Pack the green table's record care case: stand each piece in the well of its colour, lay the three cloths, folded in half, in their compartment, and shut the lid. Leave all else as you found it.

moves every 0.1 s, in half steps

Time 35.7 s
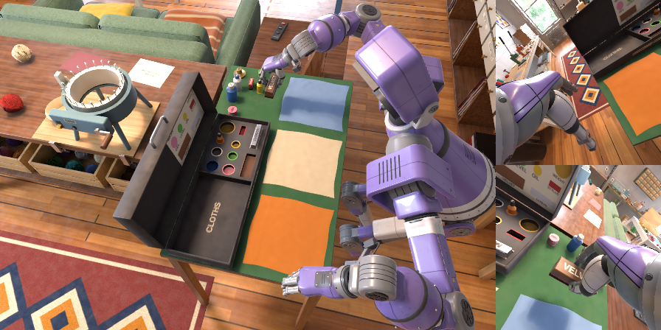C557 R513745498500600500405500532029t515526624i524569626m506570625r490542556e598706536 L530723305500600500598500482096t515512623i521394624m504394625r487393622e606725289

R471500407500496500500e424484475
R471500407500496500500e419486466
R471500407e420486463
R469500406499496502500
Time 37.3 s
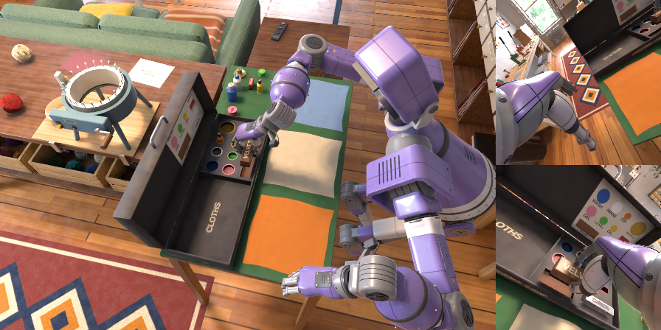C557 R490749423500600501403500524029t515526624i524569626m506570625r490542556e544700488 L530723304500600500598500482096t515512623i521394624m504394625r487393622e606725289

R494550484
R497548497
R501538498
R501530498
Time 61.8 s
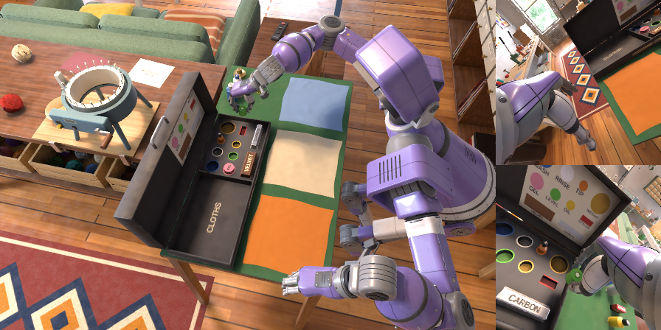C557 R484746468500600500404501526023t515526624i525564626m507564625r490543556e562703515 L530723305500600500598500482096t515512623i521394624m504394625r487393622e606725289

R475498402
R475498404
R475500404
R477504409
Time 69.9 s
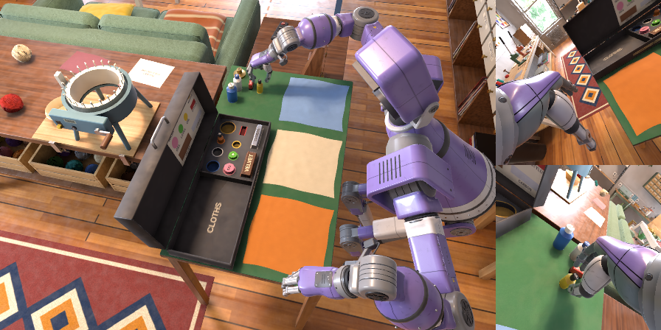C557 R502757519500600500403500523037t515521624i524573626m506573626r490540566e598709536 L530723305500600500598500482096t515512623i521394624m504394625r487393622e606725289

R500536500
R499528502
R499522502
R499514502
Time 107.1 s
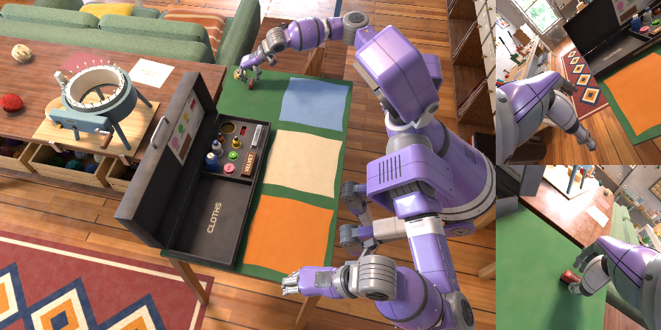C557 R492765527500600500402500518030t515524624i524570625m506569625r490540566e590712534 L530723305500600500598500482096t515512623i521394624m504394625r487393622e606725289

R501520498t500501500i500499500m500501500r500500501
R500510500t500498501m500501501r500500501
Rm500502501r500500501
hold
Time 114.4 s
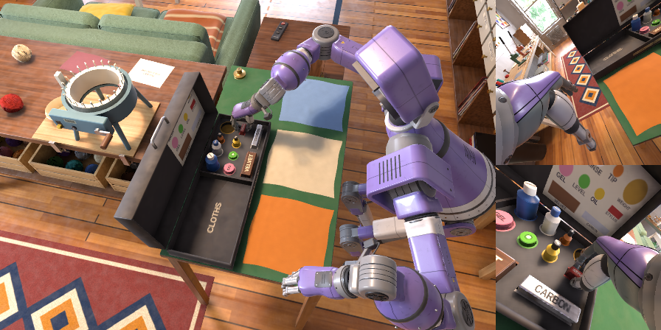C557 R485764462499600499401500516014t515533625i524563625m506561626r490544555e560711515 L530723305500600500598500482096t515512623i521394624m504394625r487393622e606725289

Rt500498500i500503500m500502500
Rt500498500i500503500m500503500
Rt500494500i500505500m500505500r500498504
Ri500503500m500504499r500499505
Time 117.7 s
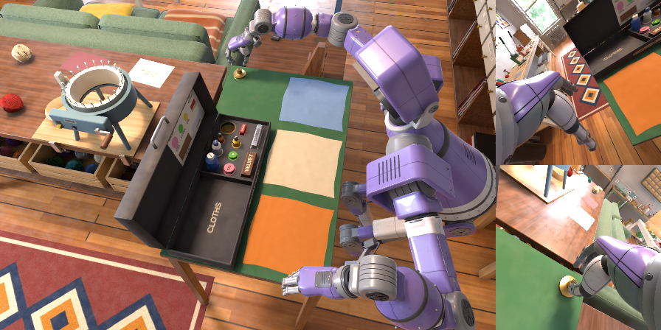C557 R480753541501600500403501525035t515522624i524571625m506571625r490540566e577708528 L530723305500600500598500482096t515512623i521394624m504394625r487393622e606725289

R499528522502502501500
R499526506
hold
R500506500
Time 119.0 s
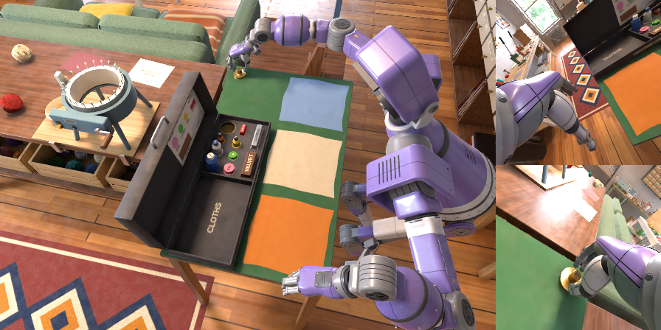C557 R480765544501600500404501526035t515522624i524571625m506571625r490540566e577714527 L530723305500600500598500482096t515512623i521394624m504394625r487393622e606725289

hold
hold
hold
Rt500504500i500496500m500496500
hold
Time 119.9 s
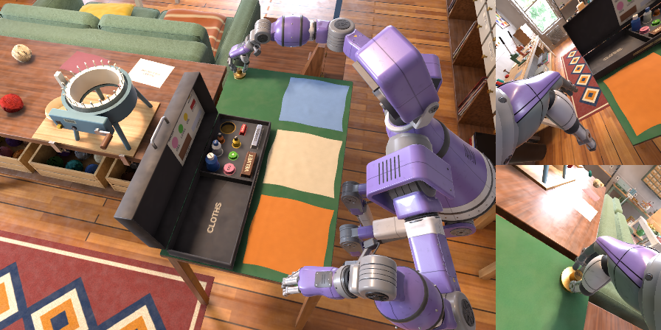C557 R480766544501600500403501526022t515528624i524565625m506565625r490540566e577714527 L530723305500600500598500482096t515512623i521394624m504394625r487393622e606725289

Rt500503500i500496500m500496500
Rt500504500i500496500m500496500
Ri500495500m500501500
Rt500504500i500499500
Rt500507498i499496499m500495498r500500499
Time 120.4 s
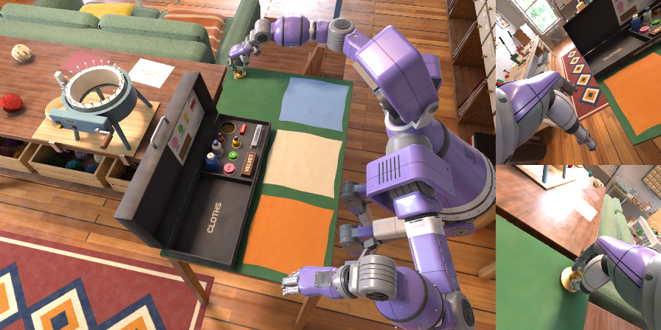C557 R480765544500600500403501526017t515531624i524562626m506564625r490540566e577714527 L530723305500600500598500482096t515512623i521394624m504394625r487393622e606725289

Rt501515495i498493497m500491497r500500497
Rt501514495
Rt502516495i499491497m500492497r500500497
Ri499492497r500500497
Rr500500497
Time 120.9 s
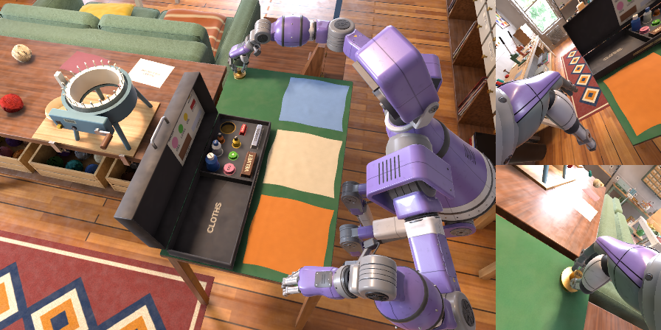C557 R480766544501600500403501526014t516532624i524561625m506562625r490540562e577714527 L530723305500600500598500482096t515512623i521394624m504394625r487393622e606725289

Rt501515495r500500497
R500494500
R500482500r500501497
R500464500t501516494m500491496
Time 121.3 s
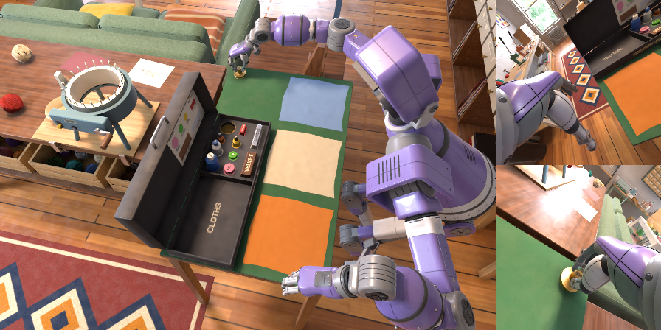C557 R480764544501600500403501526014t515532624i524561625m506562625r490541558e577713528 L530723305500600500598500482096t515512623i521394624m504394625r487393622e606725289

R500450500t502519493i498491497m499490496r500501498
R499436493t502521492i498489496m499489495r500501498
R499426482t502522491m499488495
R497436457t502523491i498488496m500487495r500501499
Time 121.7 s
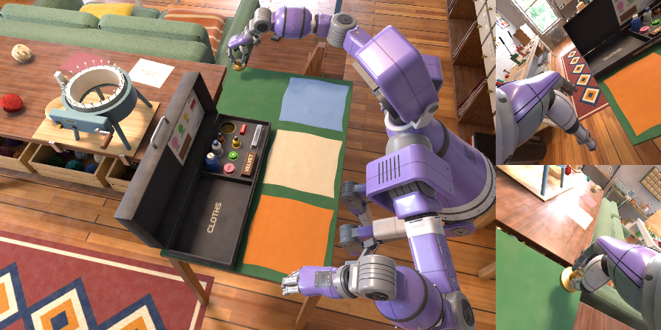C557 R480751542500600500403500526013t515533623i524561625m506562625r490542556e577709528 L530723305500600500598500482096t515512623i521394624m504394625r487393622e606725289

R496464429r499501499
R494488408
R492496403e493490495
R493496401e491488492
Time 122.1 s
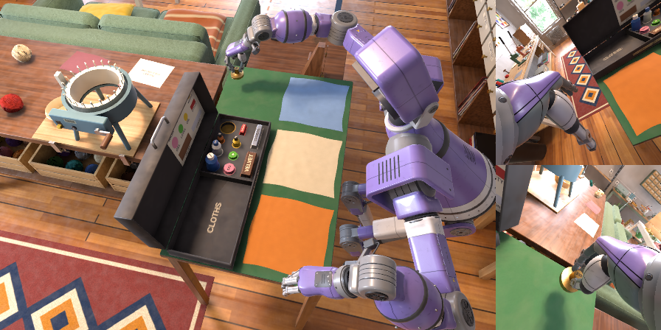C557 R478748523500600500403500526013t515533624i524560625m506562625r489543555e576706527 L530723305500600500598500482096t515512623i521394624m504394625r487393622e606725289

R493498401500500500500e481492487
R493498401e480492485
R494500399500500500500
R492496403
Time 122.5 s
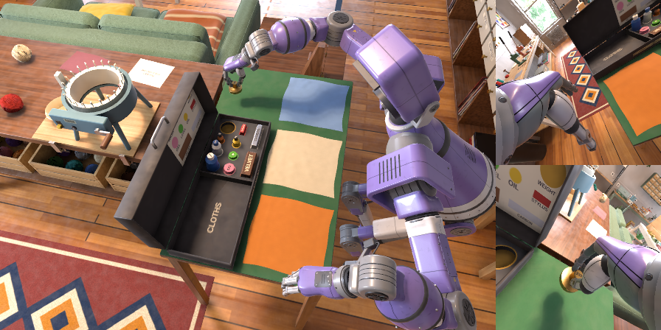C557 R477748502500600500404500526013t515533624i524560625m506562625r489543555e572704524 L530723305500600500598500482096t515512623i521394624m504394625r487393622e607724289

R491500400
R487498400
R484496401
R480496406
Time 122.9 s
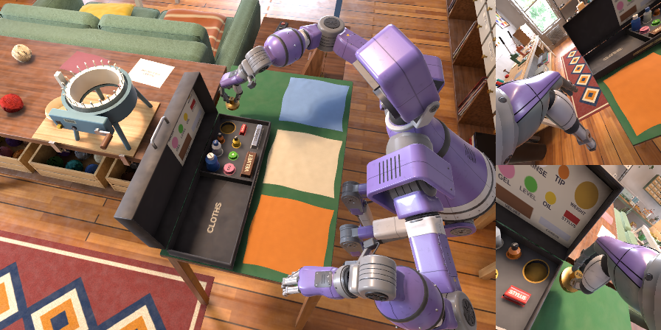C557 R474748482500600500403500526013t515533624i524560625m506562625r489543555e563704517 L530723305500600500598500482096t515512623i521394624m504394625r487393622e607724289

R477498413
R478506427
R482520442
R488530462
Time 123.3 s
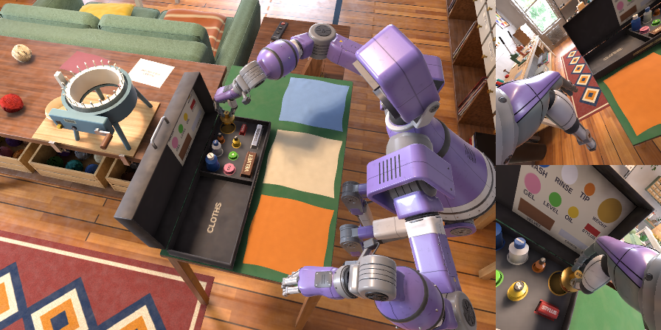C557 R470751467501600500403501526013t515533624i524560625m506562625r489543555e555704508 L530723305500600500598500482096t515512623i521394624m504394625r487393622e607724289

R495536482501500503500
R498534495
R500526500e501508503
R500516500e498500499
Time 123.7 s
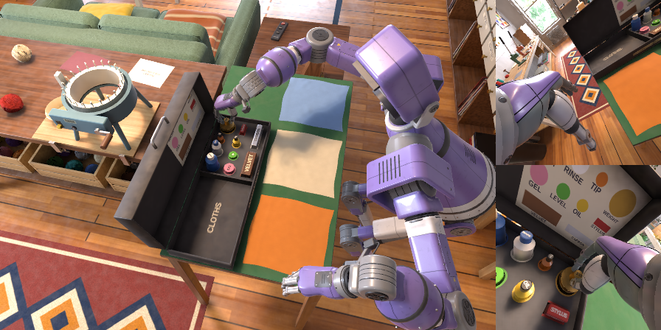C557 R469758466499600500403499526013t515533624i524560625m506562625r489543555e553707506 L530723305500600500598500482096t515512623i521394624m504394625r487393622e607724289

hold
hold
R502498501
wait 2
R500500500
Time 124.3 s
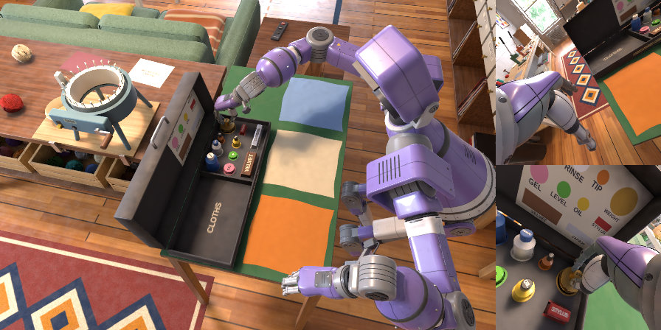C557 R469758466499600500403499526013t515533624i524560625m506562625r489543555e554707506 L530723305500600500598500482096t515512623i521394624m504394625r487393622e606725289

R501502503
R501504503
R500504500
R501504498
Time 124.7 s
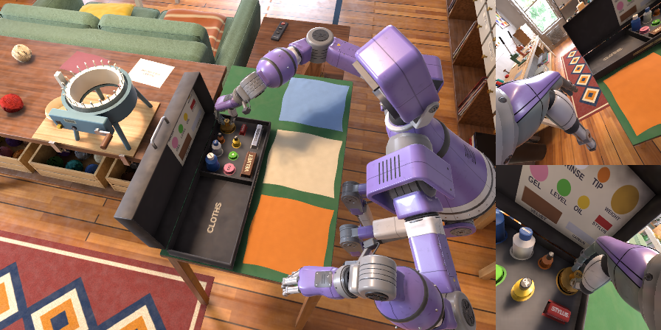C557 R469759466499600500403499526013t515533624i524560625m506562625r489543555e554708506 L530723305500600500598500482096t515512623i521394624m504394625r487393622e606725289

R500504500t503522492m499486494
R500504500
R500504500
R500504500
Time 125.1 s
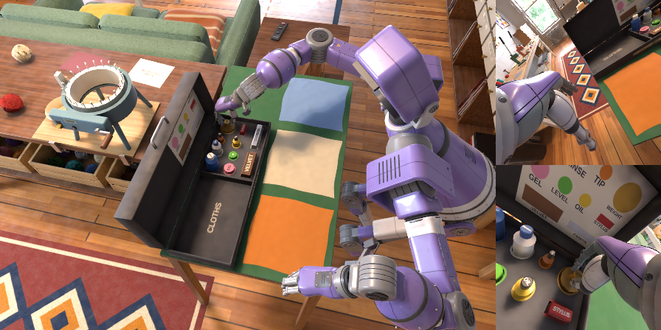C557 R469760466499600500403499526013t516533624i524560625m506561625r489543555e554708506 L530723305500600500598500482096t515512623i521394624m504394625r487393622e606725289

R500504500
R500506500
R500504500
R500504500
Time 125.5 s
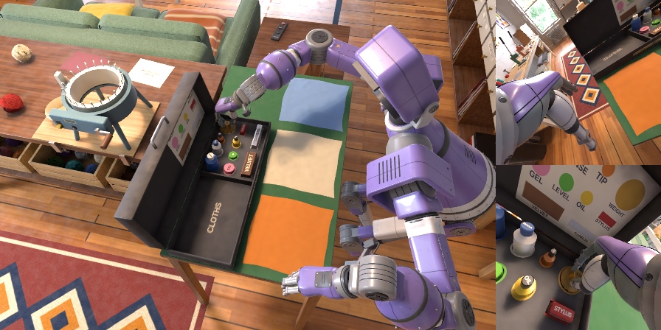C557 R469762466499600500403499526013t516532624i524560625m506561625r489543555e554709506 L530723305500600500598500482096t515512623i521394624m504394625r487393622e606725289

R500504500
R500504500
R500502500
hold
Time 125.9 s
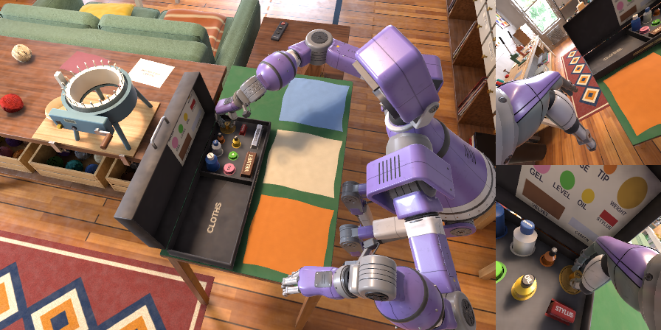C557 R469763466499600500403499526013t516532624i524560625m506561625r489543555e553710506 L530723305500600500598500482096t515512623i521394624m504394625r487393622e606725289

hold
R502500501t501518494i499492497m500491495
Rt500506498i500497499m500497498
Rt500499500i500501500m500501500
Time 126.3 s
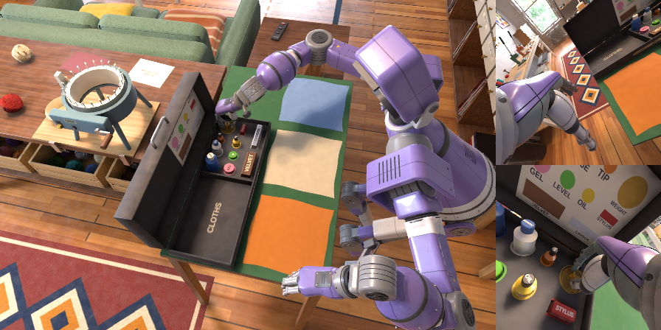C557 R470763466499600500403499526014t516532624i524560625m506562625r489543555e554710506 L530723305500600500598500482096t515512623i521394624m504394625r487393622e606725289

R500500500t500499500m500501500
Rt500498500i499502500m500502500
Rt500498500i500502500m500502500
Rt500496500i500505500m500505500r500499502
Rt500496500i500505500r500499505
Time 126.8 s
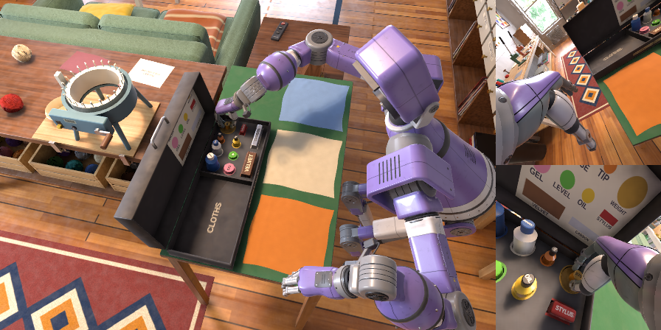C557 R469763466499600500403499526021t516528624i524564625m506565625r489543556e554710506 L530723305500600500598500482096t515512623i521394624m504394625r487393622e606725289

Rr501498508
Rt499499500m501501500r501498507
Rr501499505
Rr500500503
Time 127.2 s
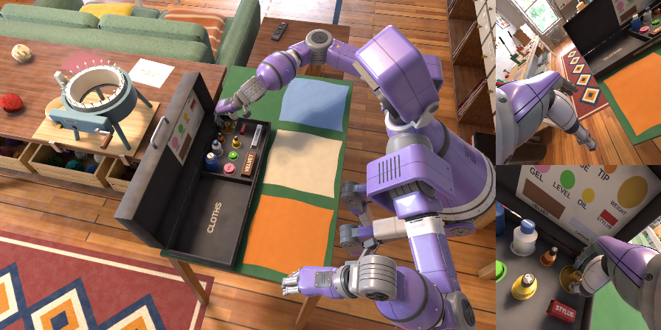C557 R470763466499600500403499526027t515526624i524568625m506568625r490540564e554710506 L530723305500600500598500482096t515512623i521394624m504394625r487393622e606725289

Rr500500502
hold
hold
R500490500 L492502514t500495501i500505501m500506500r500506500
R500478500 L481506529t500489501i500511501m500511500r500511500
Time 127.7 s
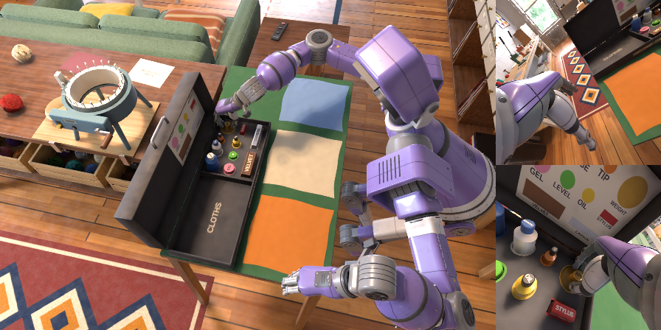C557 R470763466499600500403499526027t515526624i524568625m507568625r490540566e554709506 L529723306500600500598500482096t515511623i521395625m504395625r487394622e606724289

R500464500 L469512545500502500500t500489501i500512501m500512500r500512500
R502456501 L461514559t500487500i500512500m500512500r500512500
R510448498499500497500 L453516573502502501500t500494500i500503500m500502500r500506500
R519450495 L450518579t500489501i500505501m500503500r500506500
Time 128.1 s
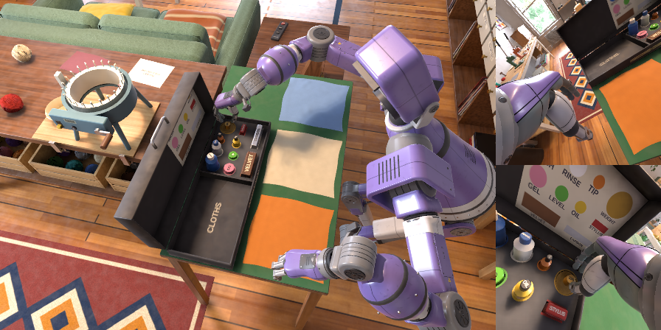C557 R470754466500600500404500526027t515526624i524568625m507568625r490540566e554705507 L522726317500600500598500481072t515497624i521410626m504409625r488409622e600721288

R535460489 L446520583502502501500t500497500i500501500m500502500r500502500
R549476487 L446518583t500497500i500503500m500505500r500504500
R557490486497498501500 L450518585502502501500m500505500r500503500
R559496484 L455520587502504501500i500503500m500504500
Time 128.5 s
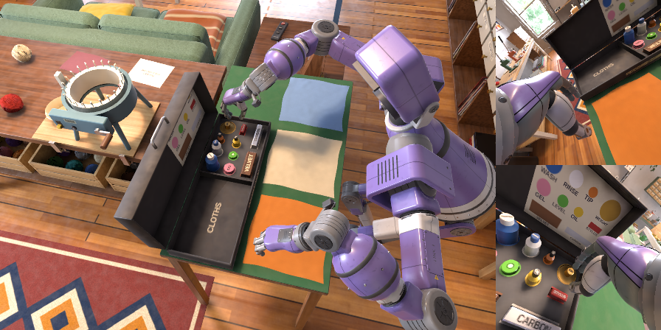C557 R480748463500600499403500526027t515526624i524568625m507568625r490540566e558702511 L510730335501600501598500480066t515492625i521412626m504412625r488413622e588713288

R559500484 L470522589t500489500i500505500m500503500
R559502484 L485524594502502501500t500499500i500501500m500501500
R557502484498500499500 L499526596502502501500t500495500i500502500m500503500
R557502484 L509526594t500505500i500499500m499500500
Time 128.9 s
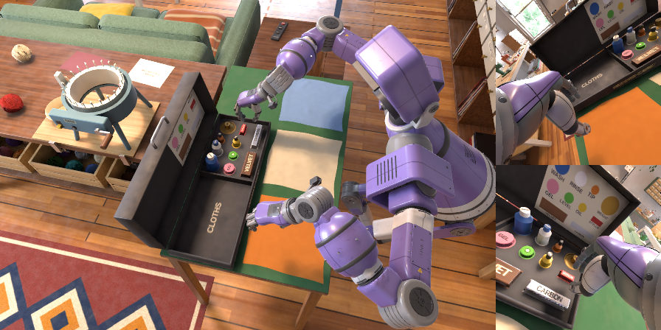C557 R492748460499600498403500526027t515526624i524568625m507568625r490540566e562703516 L506735354501600502598500478058t515488625i521415626m504415625r488414622e576706291

R560500483498500499500 L512526597503502499500m500499500
R559500484498500499500e516492514 L513524595504502500500m500499500e436474531
R559502484498500499500e514492513 L515526596e429478539
R557502484e511496509 L514526593503502499500
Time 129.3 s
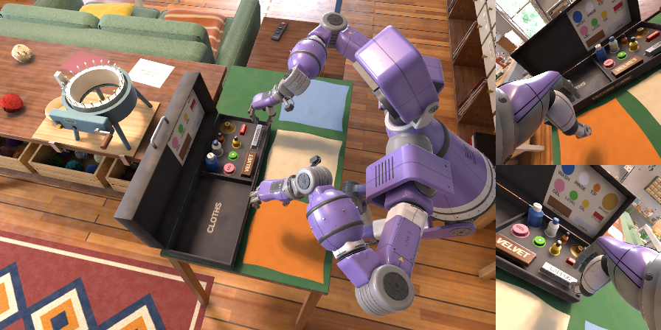C557 R504749457499600497403500526027t515526624i524568625m507568625r490540566e565702519 L509740374501600503597500477062t515491625i521415626m504414625r488414622e563700297

R557500484498500499500e511496509 L513526595
R557502484 L514526593502502501500
R557502486498500499500 L513522589502502501500
R549502487 L510520577503502499500
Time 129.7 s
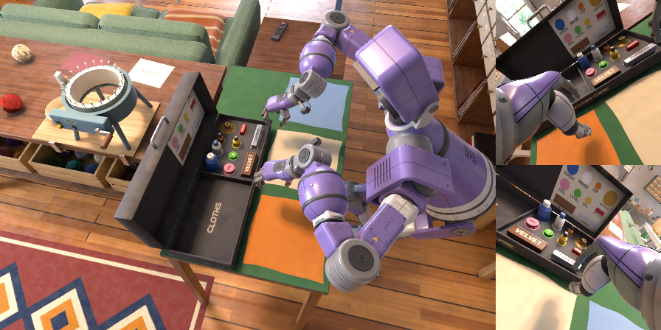C557 R516749453499600496403500526027t515526624i524568625m507568625r490540566e567701520 L512745393501600504597500476062t515491625i521415626m504414625r488414622e547694310

R541500487 L508518567503502499500
R533500490 L507516553e460500546
R525500493498498499500 L505510539
R518500495 L505508528
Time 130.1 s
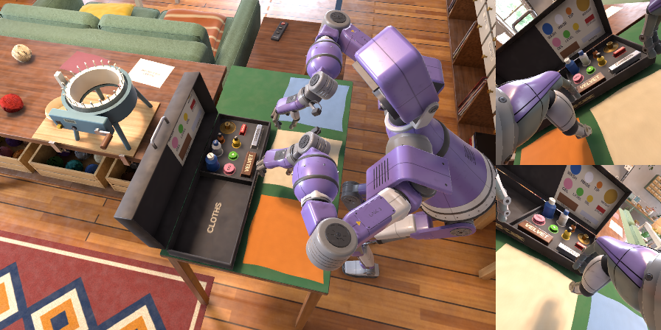C557 R524749451499600495403500525027t515526624i524568625m507568625r490540566e568701521 L513749405502600505597500475062t515491625i521415626m504414625r488414622e538693321

R510500498 L502504516
L500502504
hold
hold
